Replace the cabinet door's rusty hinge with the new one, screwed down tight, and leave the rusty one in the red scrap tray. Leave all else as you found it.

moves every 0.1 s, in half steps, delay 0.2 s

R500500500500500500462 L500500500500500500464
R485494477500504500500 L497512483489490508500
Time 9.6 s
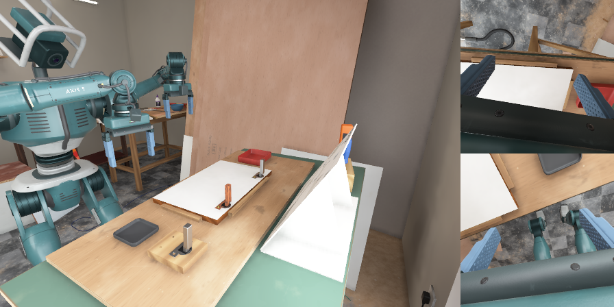C519 R428560416500600500436500423110e362517382 L447545506500600501564499577110e420506574

R461486439498510499500 L495528455471474519500
R445482413498514499500 L494534435462464528500
R440480409498514499500 L489532426462462533500
R440480409498514499500e428492443 L488526421464462538500
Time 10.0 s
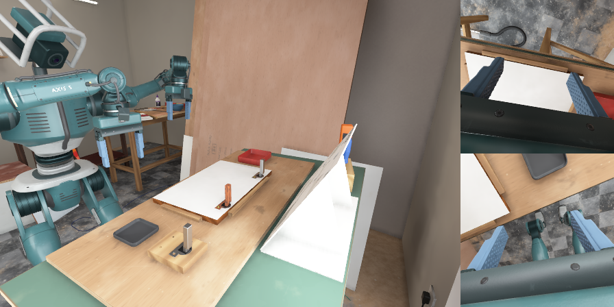C519 R421558405501600499431500427079e354516373 L446549498489598482550521584079e423514574

R440480409496514498500e424486450 L486520415465462541500
R440480409496514500500 L483514412469464545500e532582480
R440480409497514501500 L478506407473466547500e541610462
R442482409498514499500 L478500403475468550500e538610450
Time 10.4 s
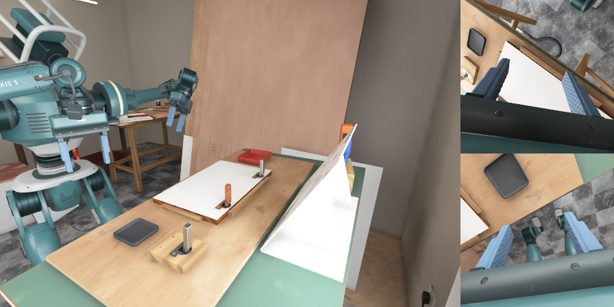C519 R408553385502600497424500435072e338514361 L443554480471583453513552584074e428528572

R442482409498514499500 L474494398481472553500e534592443
R440480409497514501500 L468490397485474557500e530582434
R440480409497514501500 L464486396489476559500
R440480409496514498500 L458484395495478560500
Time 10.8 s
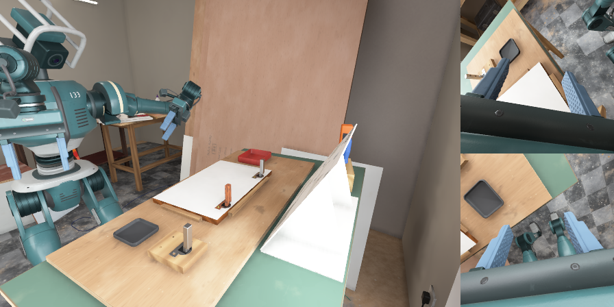C519 R395549365503600495418499443072e323514355 L437554458455560434472561574074e436550559

R440480409496514498500 L453482395500482560500
R440480409496514498500 L449482395506484561500
R442482409498514499500 L443484394512486562500
R442482409498514499500e459494498 L437486396519488561500
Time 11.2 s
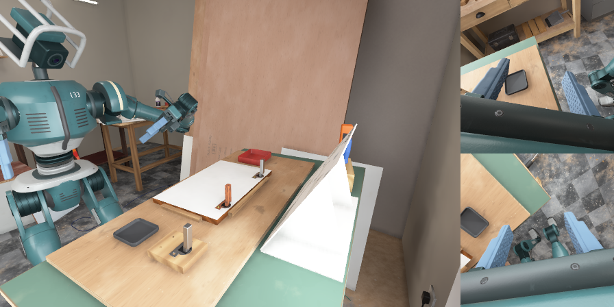C519 R382545345503600493412500452072e309515352 L427550434443536426438540567074e441562541

R440480409496514500500 L433490401525490559500
R439478410496514500500 L448496428519492543500
R439480410496514498500 L477500469
R441480411496514498500
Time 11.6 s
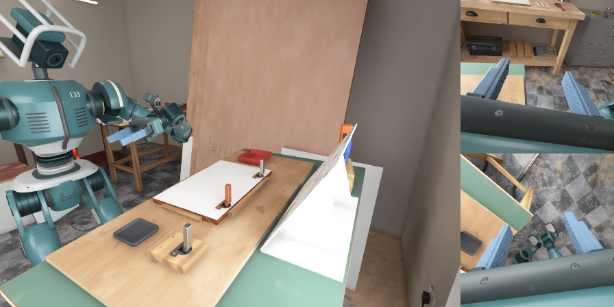C519 R370541327503600491408499461072e303514352 L414548415437523426425504566074e443567526

R441480411496514500500 L501500503500500500500
R440480409497514501500
R442482409498514499500e511480505
R456486434496510498500
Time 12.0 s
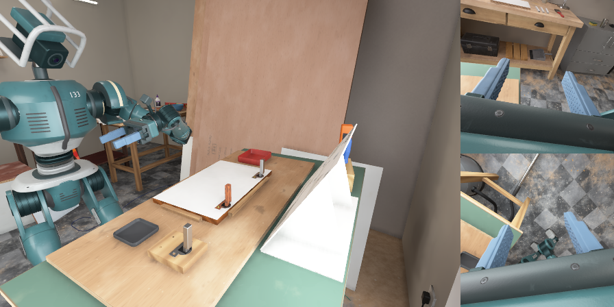C519 R356536305503599489404500472072e300513352 L413548413437522426424500565074e443567522

R481492471
R499498493497502501500
hold
hold
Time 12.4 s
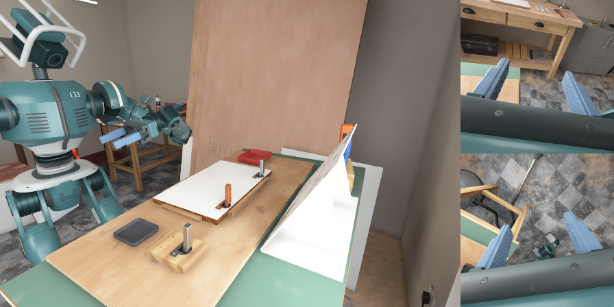C519 R350534296503599488403501477072e301511352 L413548413437522426424500565074e443567522

hold
hold
B500503503
B500508508
B500514513
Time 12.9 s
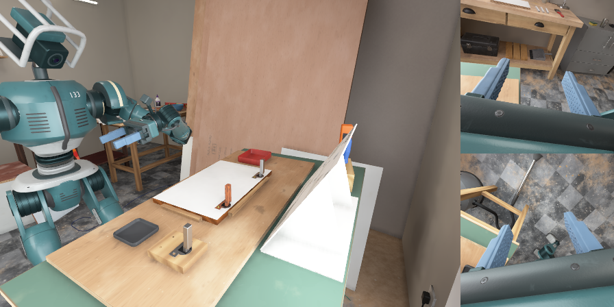C519 R351535296503599487403500477072e302511353 L413548414437522425424500565074e443567523

R503498504 B500520518
B500525522
B500528525
B500531528
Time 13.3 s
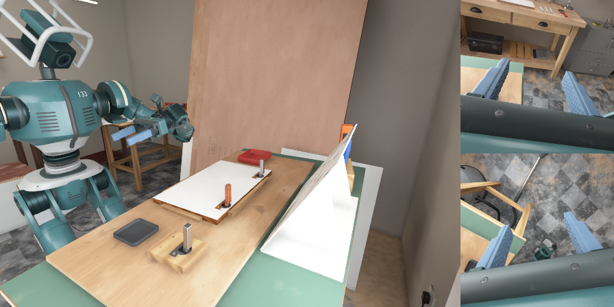C519 R365535304504599488404500472072e313511358 L422548424441522422420500560074e446567535

B500533531
B500535533
B500536534
B500536533
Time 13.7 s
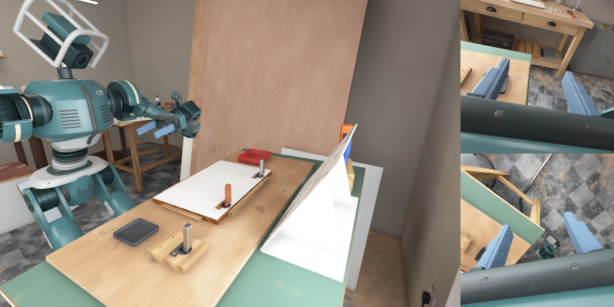C519 R387534317505599488407500464072e328511365 L434548442447522418416500554074e448567551

B500535532
B500533530
B500530528
B500526524
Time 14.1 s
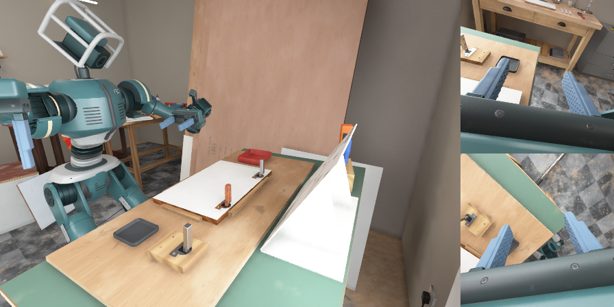C519 R416534339506599489411500454072e354511381 L448548467457522412410500544074e451567580

B500522520
B500517516
B500512512
B500507507
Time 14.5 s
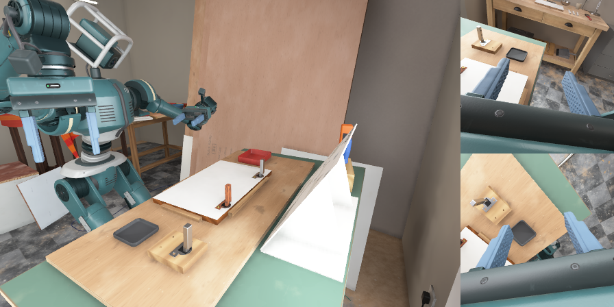C519 R431534352507599489414500448072e367511391 L455548483463522410408500538074e450567595

B501503503
B504505506
B508511513
B513518520
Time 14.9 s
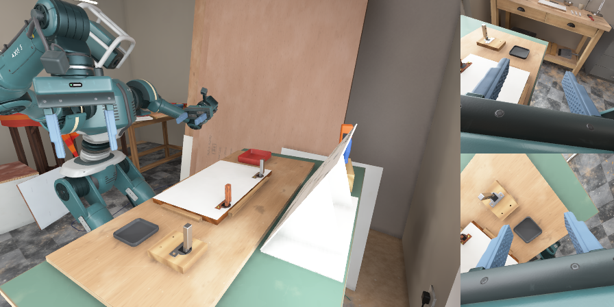C519 R434534355507599489415500447072e369511392 L457548486464522409407500537074e450567598

B518524527
B521529532
L502502501 B524532536
B525534539
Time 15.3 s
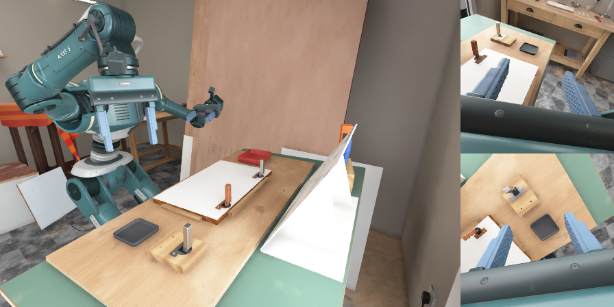C519 R458535369508599490420500440072e391511401 L470548501471522407404500529074e454567613

B526536541
B526536540
B525534539
B522531536
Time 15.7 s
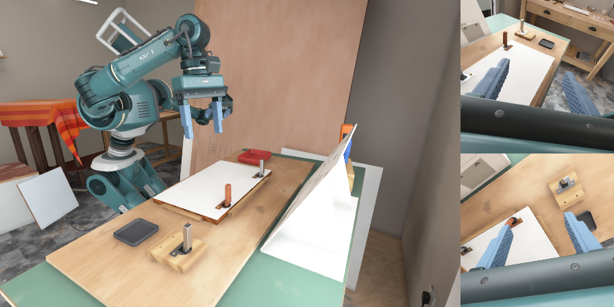C519 R492534393509599491428500431072e421511417 L488548526483522404402500518074e458568635

B520528532
B517523526
B513517520
B509511514
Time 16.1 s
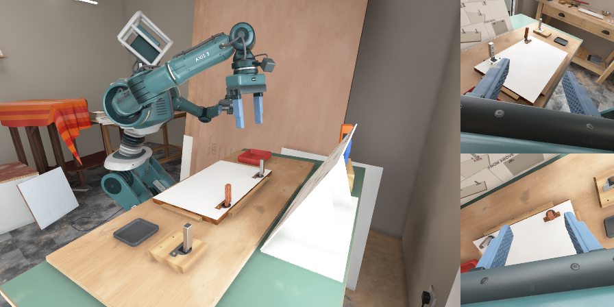C519 R514534414510599491434500425072e440511429 L498548546492522403400500509074e459568649

B504505507
B506503505
B515506512
B528511522
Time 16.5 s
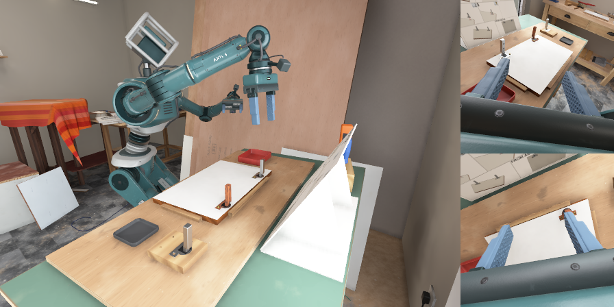C519 R523534422510599492437500422072e451511437 L502548553495522403400500505074e460568658

B539516532
B548520540
B554522545
B557524547
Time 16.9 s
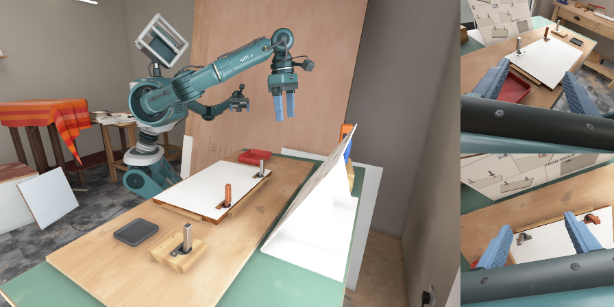C519 R551534440511599493444501417072e477511448 L518548569504522403400500496074e466568669

B557524546
B554522544
B548519540
B539516533
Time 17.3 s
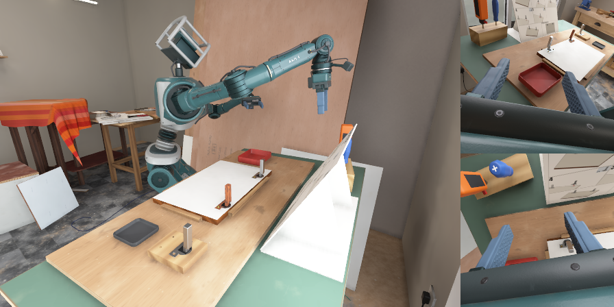C519 R586535469512599494455500411072e507511465 L537548593516522404401500484074e472568683

B528512524
B516507514
hold
hold
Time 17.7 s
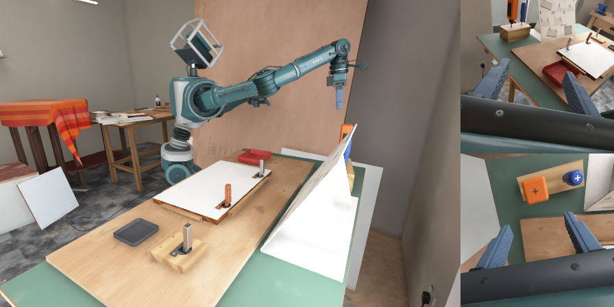C519 R610535494512599495463500407072e535511485 L550549612525522406403500474074e477568698

hold
hold
hold
hold
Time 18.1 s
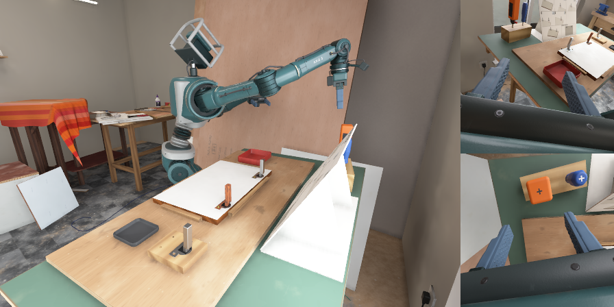C519 R609534493512599495463500407072e535511485 L549548612525522406403500474074e476568698

hold
R519536485500502500500
R535572470
R537592469500502500500
R529594476500502500500
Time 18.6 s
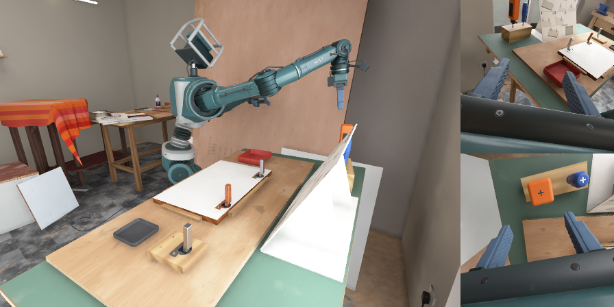C519 R611537492512599495463500407072e536512485 L549548612525522406403500474074e477568698

R515596487
R505594494
R501570498
R500540500e495510491
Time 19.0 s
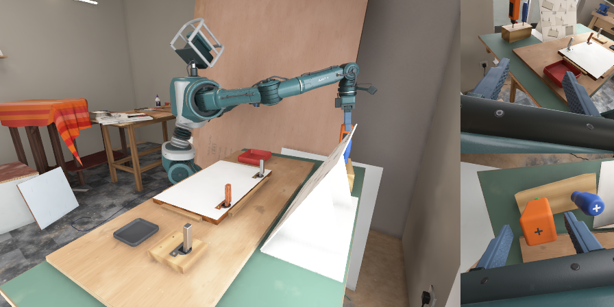C519 R617558487512599495462500408072e538521486 L549548612525522406403500474074e477568698

R499516502
hold
R500500500
R500500500500500500460
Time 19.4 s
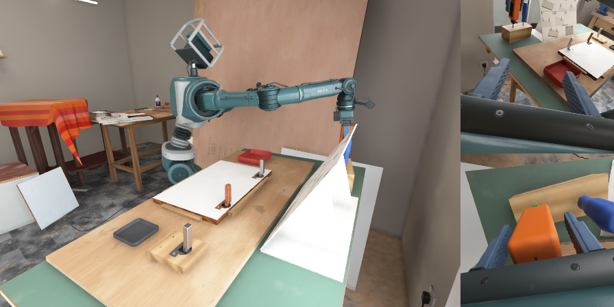C519 R617568487512599495462500408072e537524483 L549548612525522406403500474074e477568698

R500500500500500500460
R500500500500500500460
R500500500500500500460
R500500500500500500460
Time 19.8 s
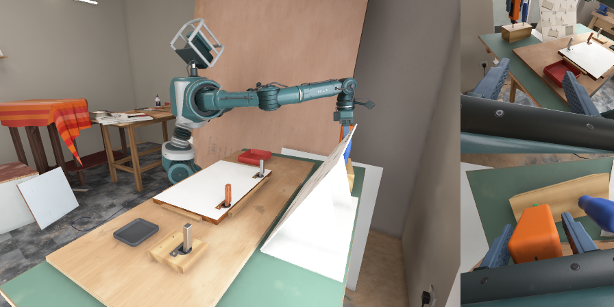C519 R617568487512599495462500408056e537525483 L549548612525522406403500474074e477568698

R500500500500500500460
R500500500500500500490
R500500500500500500490
R500500500500500500490
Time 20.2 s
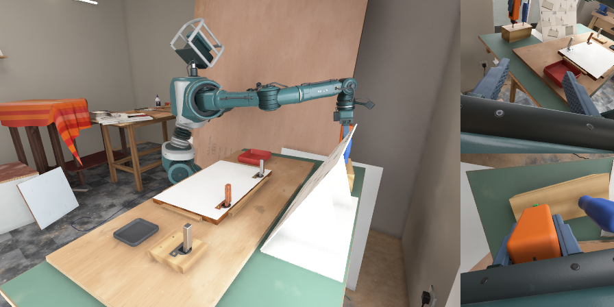C519 R617568487512599495462500408042e537525483 L549548612525522406403500474074e477568698

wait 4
R500466500
R500432500
R500404500
R496396505
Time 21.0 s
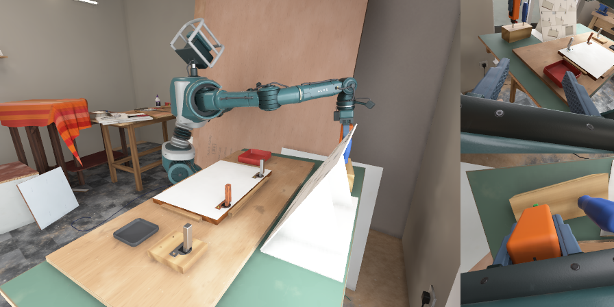C519 R617564487512599496462501408042e537522484 L549548612525522406403500474074e477568698

R476406517
R455426529
R434454544e461492452
R423478558500498500500e459504447
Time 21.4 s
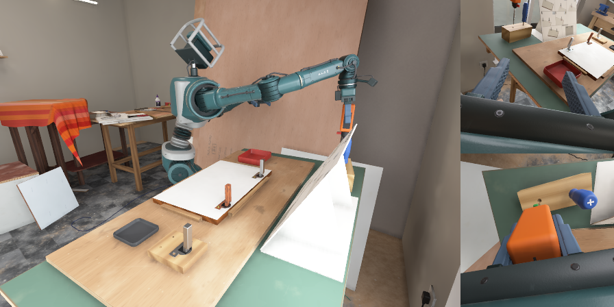C519 R614544489512599495462500408042e536515485 L549548612525522406403500474074e477568698

R423492571500494500500e467510457
R433494583502490501500e482506478
R444498593501486503500e494502495
R453498597501484503500e508496511
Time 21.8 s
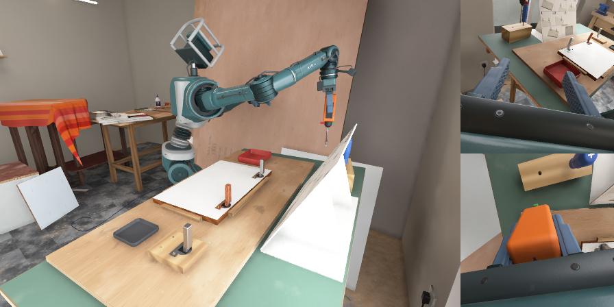C519 R598539502513599495465500406042e529516476 L549548612525522406403500474074e476567698

R455496601501482503500e514494518
R457496602502482501500e518492522
R457496602502482501500e518482527
R458498600502482501500e518474531
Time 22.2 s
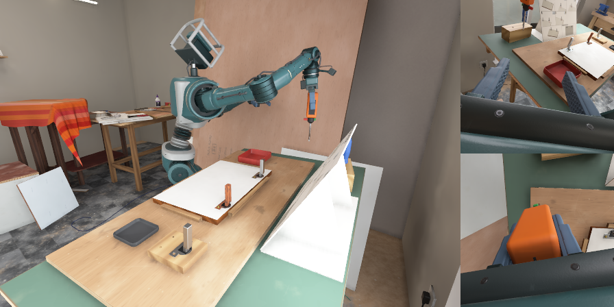C519 R588539523513599496476499403042e532515479 L549548612525522406403500474074e477567698

R460498601500482500500e520478536
R460496601500482500500e526482544
R458496600502482501500e527484549
R458496600502482501500e527486553
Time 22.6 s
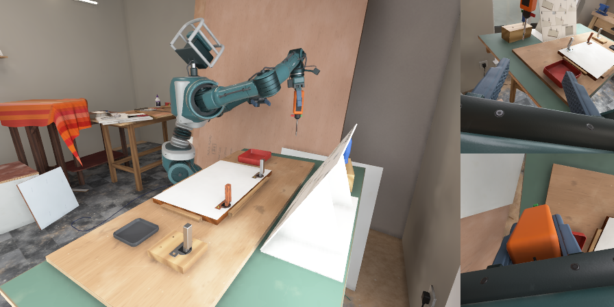C519 R580538542513599498488500401042e535511484 L549548612525522406403500474074e477568698

R459498598500482500500e527484560
R459498598500482500500e524482565
R459496598502482501500e522484569
R459494598502482501500e520484574
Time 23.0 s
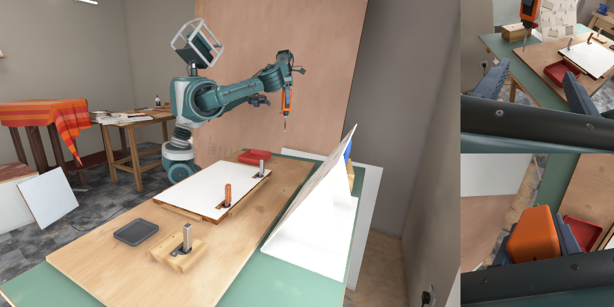C519 R571538563513599500501499400042e541507497 L549548612525522406403500474074e477567698

R459496598500482500500e515482579
R459496598500482500500e512484581
R459496598500482500500e506486583
R463496591502484501500e502488579
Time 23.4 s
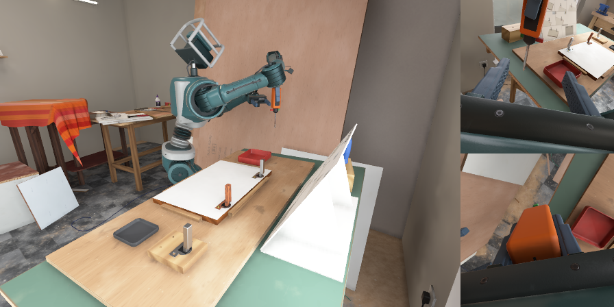C519 R561538588513599501517499401042e545503518 L549548612525522406403500474074e477567698

R477496556
R491496518
R501498498501498498500
hold
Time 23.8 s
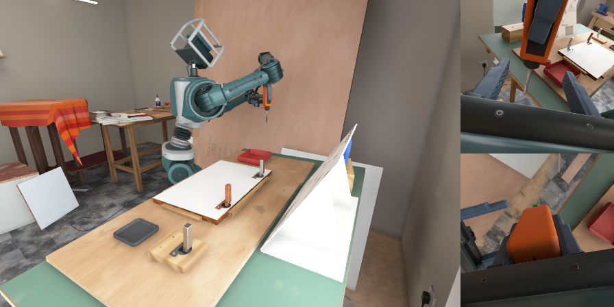C519 R554537603512599503525500403042e545501529 L549548612525522406403500474074e477568698

R500498500500500500500
hold
B499500499
B498499499
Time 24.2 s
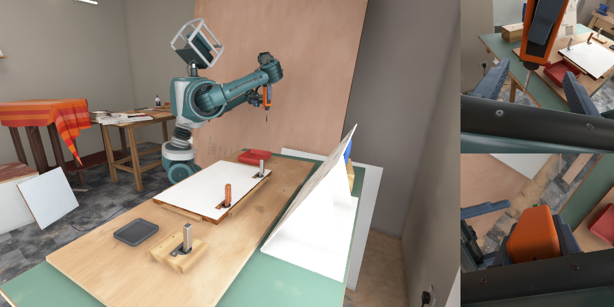C519 R554537603513599503526500403042e545501529 L549548612525522406403500474074e477568698

B497499498
B496498497
B495498496
B494497495
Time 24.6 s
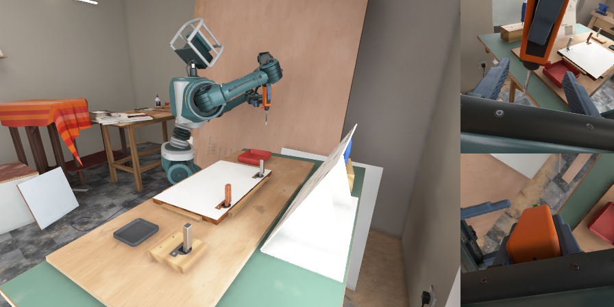C519 R553537601513599503525500403042e544501527 L548548611524522406403500475074e476568697

B494497495
B493497494
B492497494
B491496493
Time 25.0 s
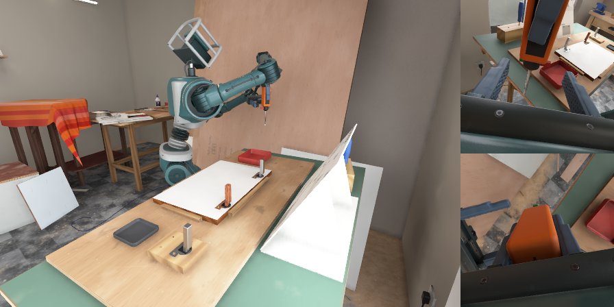C519 R552537598513599503524500403042e542501525 L547548607523522405403500476074e476568695

B491496493
B491496492
B491496492
B490496492
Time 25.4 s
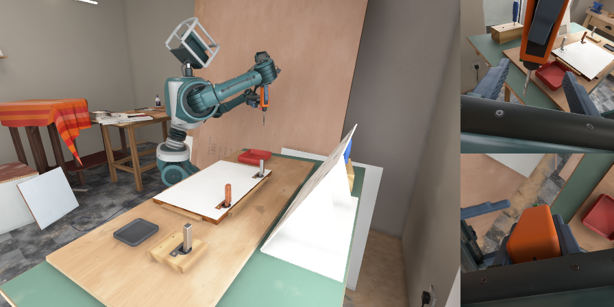C519 R548537593513599503522500402042e536501519 L544548602521522405402500479074e475568692

B490496492
B490496492
B491496493
B492496493
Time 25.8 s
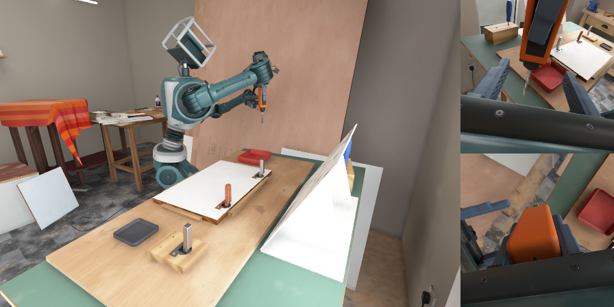C519 R545537588513599502520500402042e532501515 L541548598519522404402500481074e474568689

B492496493
B492497494
B493497495
B494498495
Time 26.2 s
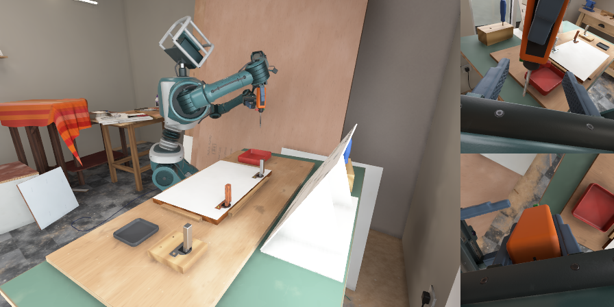C519 R542537583513599502517500402042e528501511 L538548593517522404401500483074e473568686

B495498496
B496498497
B497498498
hold
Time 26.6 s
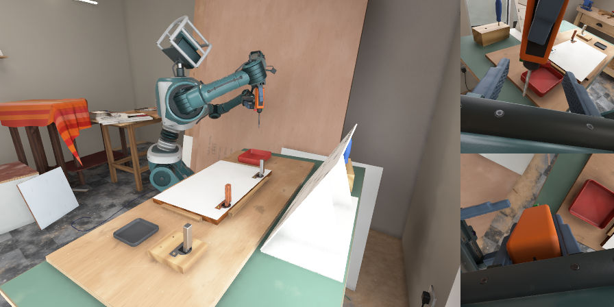C519 R540537580513599502516500401042e524501507 L536548590515522404401500484074e472568683

B499500499
hold
hold
hold
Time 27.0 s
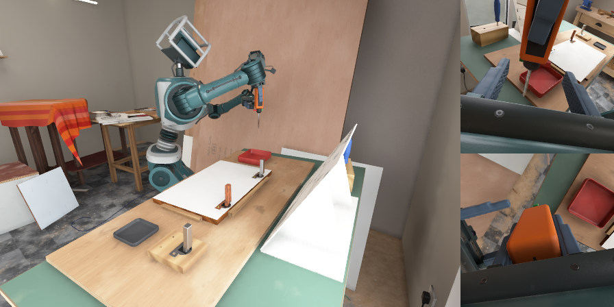C519 R540537580513599502516500401042e523501507 L536548589515522404401500485074e472568683

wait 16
B497499497
B485497488
B470494475
B457492464
